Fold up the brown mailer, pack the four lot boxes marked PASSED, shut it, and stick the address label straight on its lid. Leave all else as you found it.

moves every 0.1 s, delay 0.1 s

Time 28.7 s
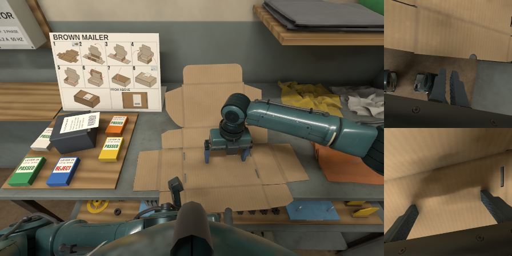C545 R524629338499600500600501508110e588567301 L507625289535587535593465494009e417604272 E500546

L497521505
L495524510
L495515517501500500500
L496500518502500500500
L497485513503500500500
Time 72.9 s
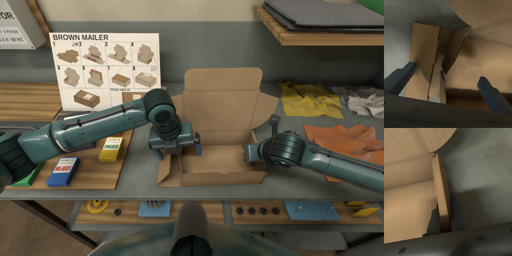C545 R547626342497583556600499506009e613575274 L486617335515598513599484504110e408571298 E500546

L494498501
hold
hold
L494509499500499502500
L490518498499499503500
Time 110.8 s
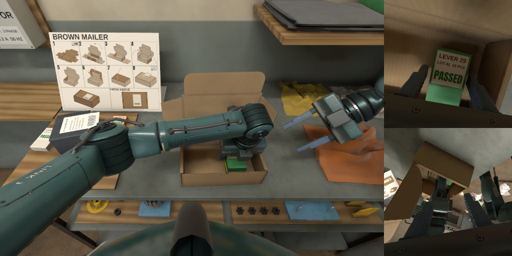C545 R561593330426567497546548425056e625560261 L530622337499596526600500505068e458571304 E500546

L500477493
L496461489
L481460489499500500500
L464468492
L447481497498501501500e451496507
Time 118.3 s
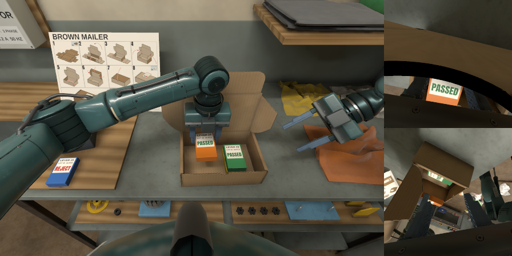C546 R561593330426567497546548425056e625560261 L508604339499600507600501504056e439561309 E500546

hold
hold
L500510500
L499527500
L499540499e498515495
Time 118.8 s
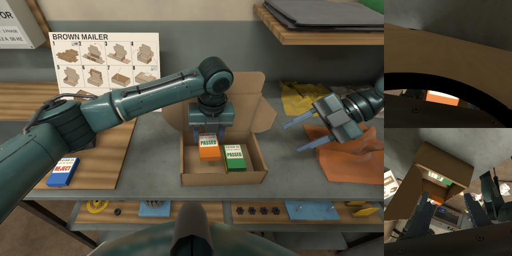C545 R561593330426567497546548425056e625560261 L509608340500600507600500504056e439564308 E500546

L499543500
L499537499
L500526499
L501514500
L500505500
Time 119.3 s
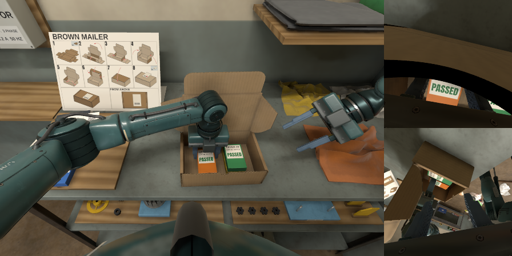C546 R561592330426567497546548425056e626560261 L508627339500600507600500504056e439571306 E500546

hold
hold
L500500500
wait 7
R500500500500500500482 L500500500500500500514
hold
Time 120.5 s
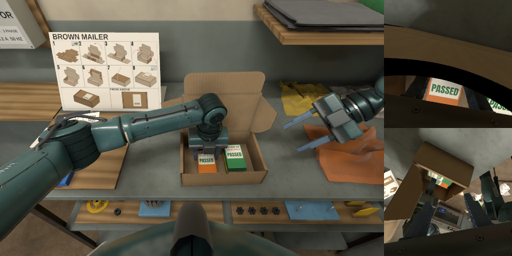C545 R561592330426567497546548425051e625560261 L508627340500600507600500504061e439571306 E500546

hold
hold
L500499500
L500484499
L500462497
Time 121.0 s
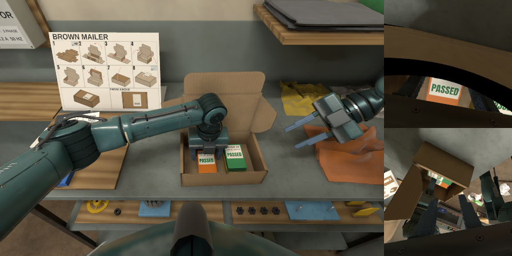C546 R561592330426567497546548425038e625560261 L508624339500600507600500504070e439570306 E500546

R498503497505495494500 L495450496
R495508492511489486500 L488449495
R492511490515486481500 L471462494500500500500
R492511491516485480500 L451481492501500500500e451494495
R492511493515485480500 L438492491e440498488
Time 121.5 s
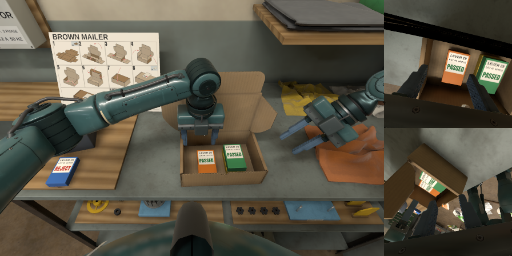C545 R559597326445583500570546446038e625559262 L496603336500600509600500504070e425562308 E500546

R492510495515485480500 L435495491501501500500e439498482
R491511497516485480500 L436496493501501500500e441497477
R490511500516485480500 L436497495502501500500e444495472
R488512504515485480500 L435498499502501500500e447492468
R486512508515485480500 L435498502502501501500
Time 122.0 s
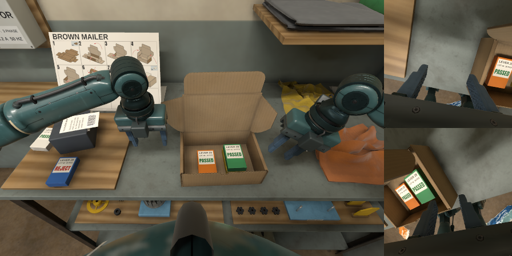C545 R553603325477596515595525481038e622562269 L461600333501599512600499503070e394560294 E500546

R485512510516485480500 L435498505502501501500
R485511510516485480500 L436499507503501500500
R489508507511490486500 L436499507503501500500
R495503504505496494500 L436499508503501500500
L436499508503501500500
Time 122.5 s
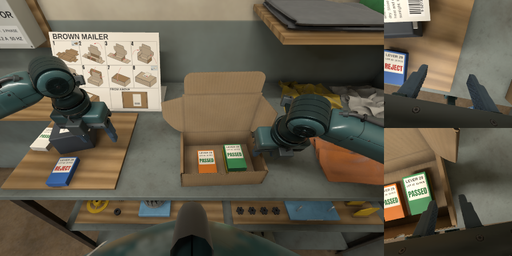C546 R547608329499594534600500504038e614567278 L426599336501598517600499500070e374554272 E500546

R501500500 L436498508504501501500
L436498508504501501500
L436498508503501500500
L436500508503501500500
L437502508504501500500
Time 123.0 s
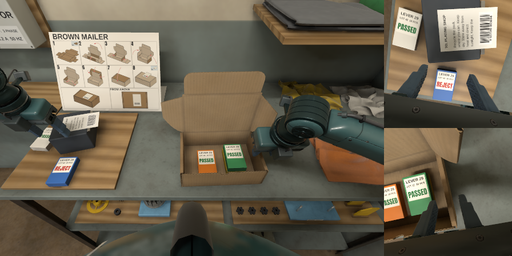C545 R547608329499594534600500504038e614567278 L391599340501597523600499498070e366549256 E500546

L442511507
L450523505
L468522503501500501500
L488511501
L499502500
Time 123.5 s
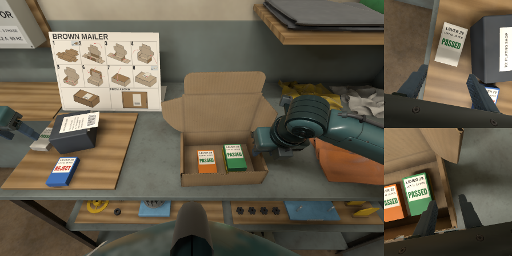C546 R547608329499594534600500504038e614567278 L369606342501597526600499498070e365549252 E500546

hold
hold
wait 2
R500500499 L502500501
hold
hold
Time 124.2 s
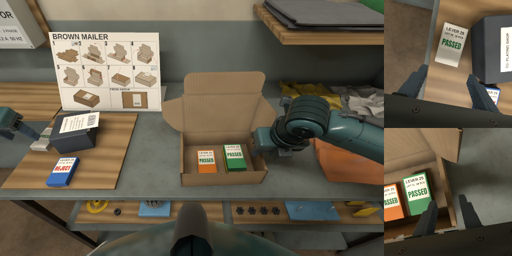C545 R547608329499594534600500504038e614567278 L370606342501597526600500498070e365549253 E500546

L499513511500502500500e504504513
L499526521500504500500e508511523
L500531523500503500500
L500528518500502500500
L500525512
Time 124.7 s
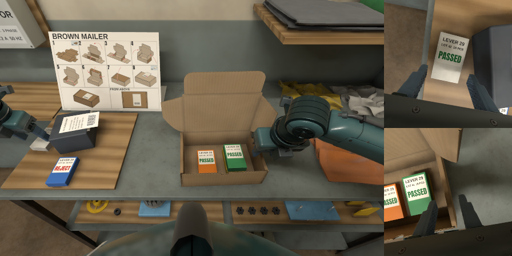C546 R547608329499594534600500504038e614567278 L370618351502597526600499493070e369554262 E500546

L500522508
L500513505
hold
L500500500
hold
hold
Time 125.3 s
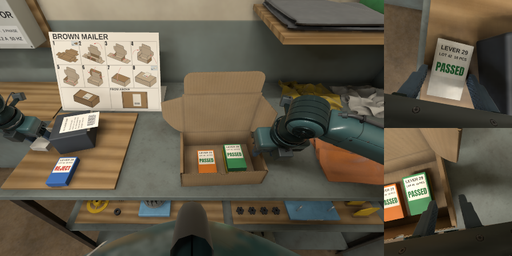C545 R547608329499594534600500504038e614567278 L370624354502597526600500493070e371557265 E500546

hold
hold
L499500500
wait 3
L500500500500500500497
hold
L500500500500500500497
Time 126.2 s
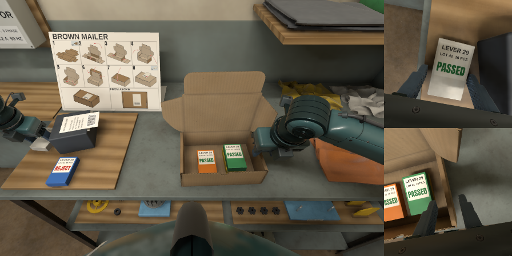C545 R547608329499594534600500504038e614567278 L369624354502597526600500493067e371557265 E500546

hold
L500500500500500500497
hold
L500500500500500500497
hold
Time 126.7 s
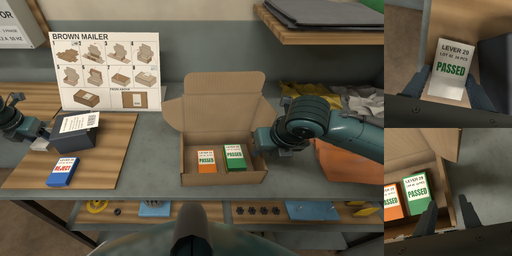C545 R547608329499594534600500504038e614567278 L369624353502597526600500493059e371557265 E500546

L500500500500500500497
hold
L499500500500500500497
hold
L500488498
L500468495
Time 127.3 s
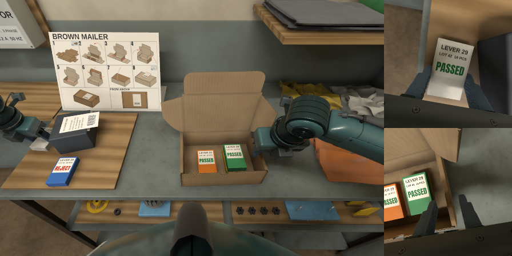C546 R547608329499594534600500504038e614567278 L369624353502597526600500493056e371556264 E500546

L500449495
L501439496
L514446495
L535464492
L553482488500499500500e498493497
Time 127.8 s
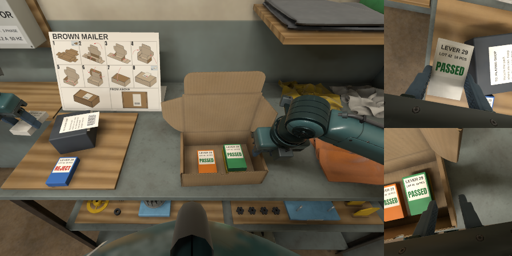C546 R547608329499594534600500504038e614567278 L374598350502597526600500493056e368549260 E500546

L562495487500498500500
L565502486500498500500
R500500500 L567505486499498500500
L567504486500498499500
L566503486500498499500
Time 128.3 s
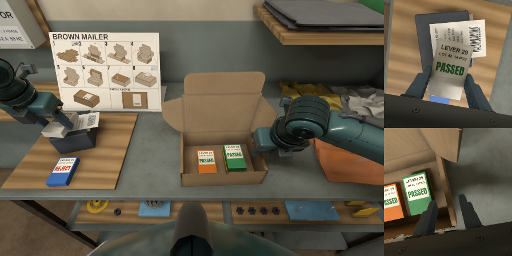C546 R547608329499594534600500504038e614567278 L408597343500597526600501497056e370551265 E500546

L566503486e516510528
L566503487500498500500e521510533
L566503486500498500500e528513537
L566504486500498499500e533513538
L566504488500498499500e539512539
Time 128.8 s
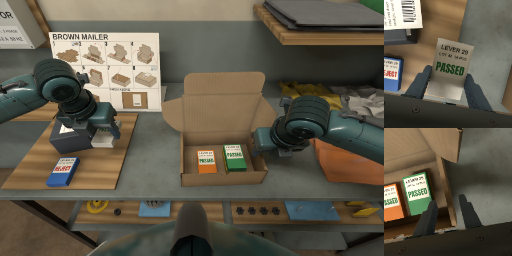C546 R547608329499594534600500504038e614567278 L444599336500597526600500500056e383558283 E500546

L566503490
L565504492500499500500
L563504495500499500500
L562505497500499500500
L562505499
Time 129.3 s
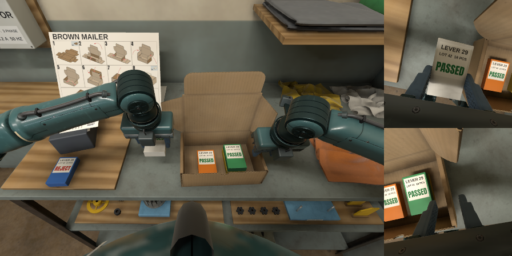C546 R547608329499594534600500504038e614567278 L479601332499597526600500503056e410564302 E500546

L563505500500499499500e558501518
L563505501
L549503501
L523501500
L504500500
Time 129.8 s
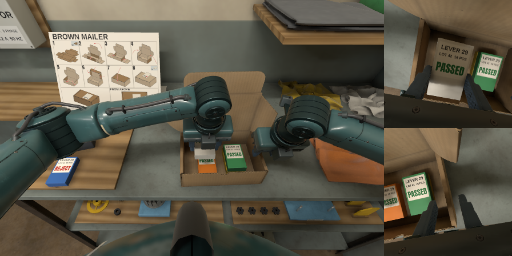C546 R547608329499594534600500504038e614567278 L508604332499597525600500504056e435564308 E500546

hold
hold
hold
R500514506505499500471 L500513500
R500528511509499500500 L500528499500499500500
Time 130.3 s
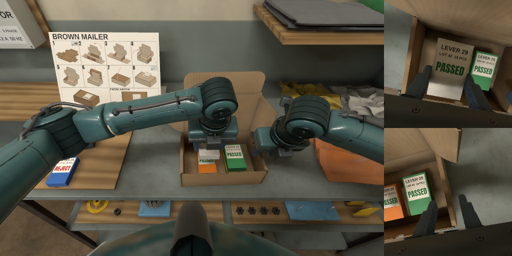C546 R547608330499594535600500504038e614568277 L509605332500597526600499504056e435566308 E500546

R501534509 L500534499
R500534503502500500500 L500531500
R500529500501500500500 L500525500
R501523499 L500517500
R501521499499500500497 L500509500
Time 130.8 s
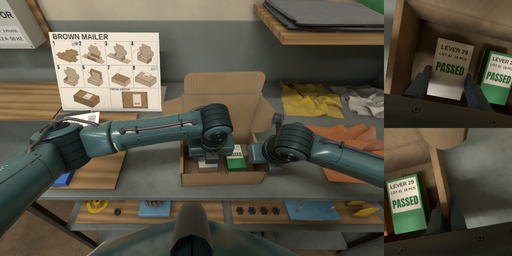C545 R547623333498590543600500505010e614574274 L509621332499597526600500505056e435573305 E500546

R501517499
R501513499
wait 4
L500500501
hold
hold
hold
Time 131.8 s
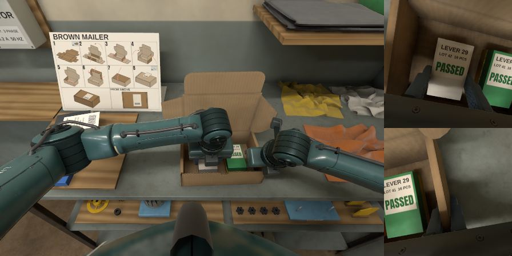C545 R547626333498590543600500505009e614574274 L509621332499597526600499505056e435573305 E500546

L501501501500500500515
hold
R501513499
hold
L500493499
L500474494
